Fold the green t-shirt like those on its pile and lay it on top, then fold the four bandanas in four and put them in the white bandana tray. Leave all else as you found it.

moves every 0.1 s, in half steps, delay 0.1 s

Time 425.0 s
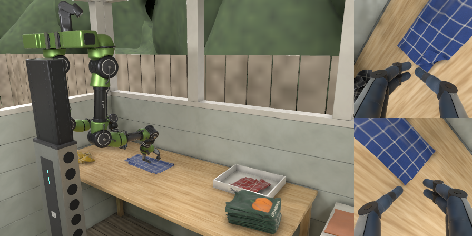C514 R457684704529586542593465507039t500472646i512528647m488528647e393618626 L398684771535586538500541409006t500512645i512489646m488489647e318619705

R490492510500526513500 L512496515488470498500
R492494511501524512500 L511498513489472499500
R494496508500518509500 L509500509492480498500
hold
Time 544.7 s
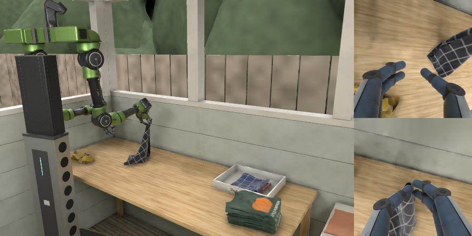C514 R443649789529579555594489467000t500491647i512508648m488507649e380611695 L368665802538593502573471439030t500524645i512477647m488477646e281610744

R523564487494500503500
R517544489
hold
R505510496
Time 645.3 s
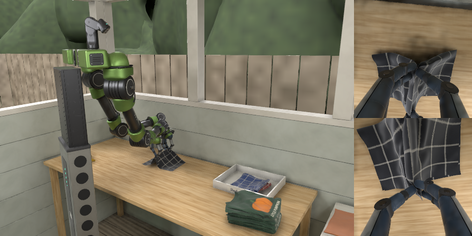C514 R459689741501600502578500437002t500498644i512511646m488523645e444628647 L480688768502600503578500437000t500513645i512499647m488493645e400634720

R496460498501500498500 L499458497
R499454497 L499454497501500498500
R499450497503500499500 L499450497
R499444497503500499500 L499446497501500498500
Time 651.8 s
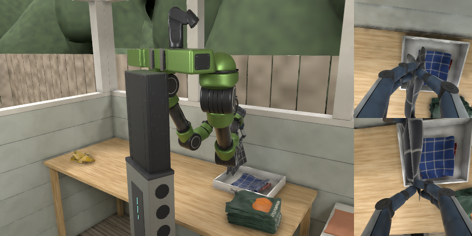C514 R572648660507599510579501439001t500498644i512511647m488522645e555625568 L593648687508599510579500439000t500513645i512499647m488493645e515631642

hold
hold
hold
hold
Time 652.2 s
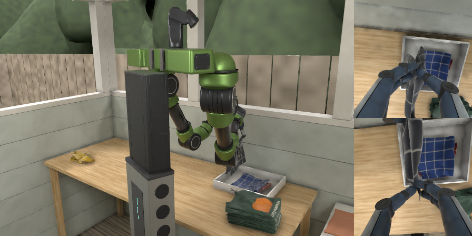C514 R572648660507599510579501439001t500498644i512511647m488522645e555625568 L593648687508599510579500439000t500513645i512499647m488493645e515631642

hold
hold
hold
hold
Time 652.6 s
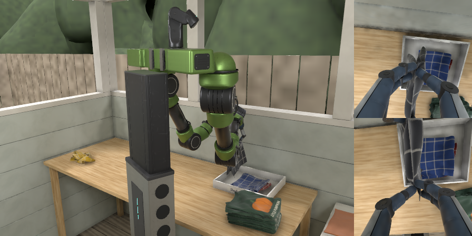C514 R572648660507599510579501439001t500498644i512511647m488522645e555625568 L593648687508599510579500439000t500513645i512499647m488493645e515631642

hold
hold
hold
hold
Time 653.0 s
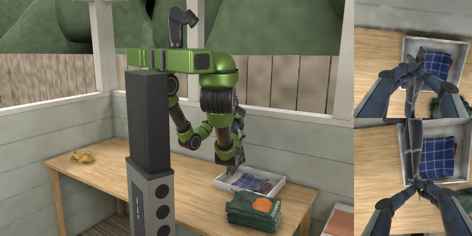C514 R572648660507599510579501439001t500498644i512511647m488522645e555625568 L593648687508599510579500439000t500513645i512499647m488493645e515631642

hold
hold
hold
hold
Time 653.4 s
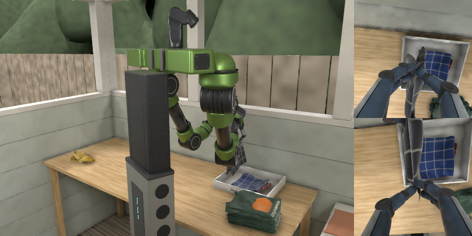C514 R572648660507599510579501439001t500498644i512511647m488522645e555625568 L593648687508599510579500439000t500513645i512499647m488493645e515631642

hold
hold
hold
hold
hold
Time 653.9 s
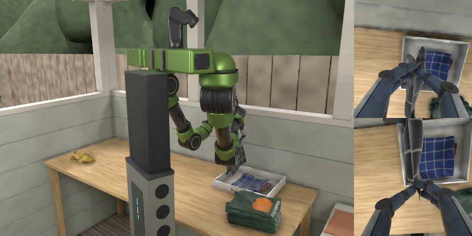C514 R572648660507599510579501439001t500498644i512511647m488522645e555625568 L593648687508599510579500439000t500513645i512499647m488493645e515631642

R499502497 L499502497
R503510495 L503512495502500501500
R508522493502500501500 L508522493
R513530489504500502500 L512530490503498504500
R515534488 L515534488
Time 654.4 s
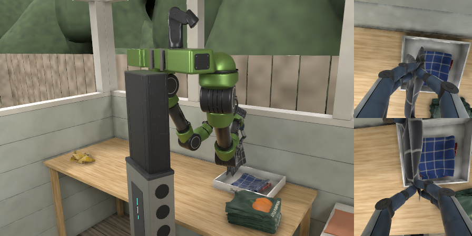C514 R572649660507599511579501439001t500498644i512511647m488522645e555625568 L593650687508599511579501439000t500513645i512499647m488493645e515631641

R519536485505498503500 L518534487505498503500
R520536483 L520536483505500503500
R524536481505498503500 L524534481504500505500
R526534477504500505500 L526534477504498505500
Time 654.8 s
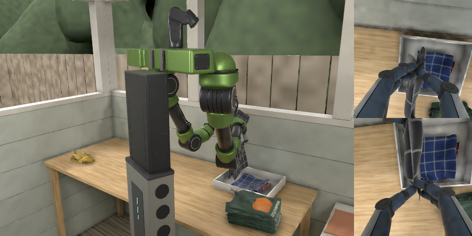C514 R575655658506599513579503439001t500498644i512511647m488522645e555627565 L596655685506599513579503439000t500513645i512499647m488493645e515631640

R529534475506500506500 L532534474506498506500
R534536470505500507500 L533536472506498506500
R535538469505498507500 L537538470506500506500
R537538468505498507500 L537538468505500507500
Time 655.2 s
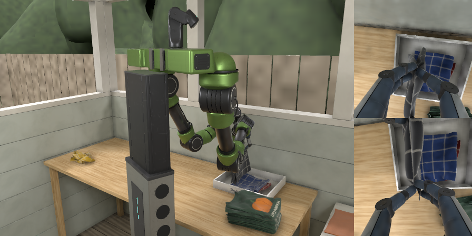C514 R581661654502599516579508440001t500498644i512511647m488522645e557629560 L602661681502599516580508440000t500513645i512499647m488493645e518631637

R538540466505498507500 L538540466505500507500
R541542465505498507500 L538542466505498507500
R541544465506498506500 L540544467506498506500
R540548467506500506500 L540546467506498506500
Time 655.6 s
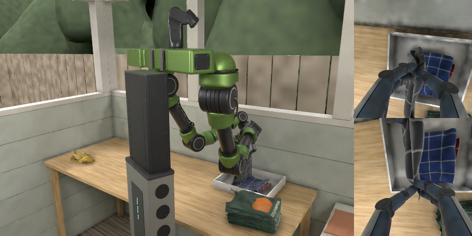C514 R586666650498598518580512441001t500498644i512511647m488522645e559630556 L607667677498598518580513441000t500513645i512499647m488493645e520630636

R538550466506500506500 L540548467506498506500
R536552467505500507500 L537550468506500506500
R537552468505498507500 L537552470506500506500
R537552470505498507500 L537550470506500506500
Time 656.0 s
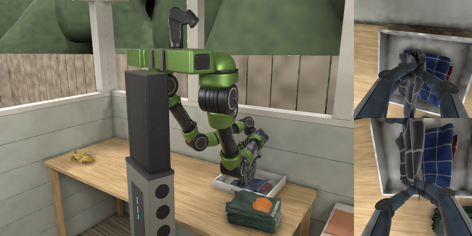C514 R593675645494597522579518442001t500498644i512511647m488522645e561632552 L614675672494597522579518442000t500513645i512499647m488493645e525628634

R534552470505498507500 L534550470506498506500
R534550470505500507500 L534548470506498506500
R531548471506500506500 L533546472506498506500
R530544473506500506500 L530544473506500506500
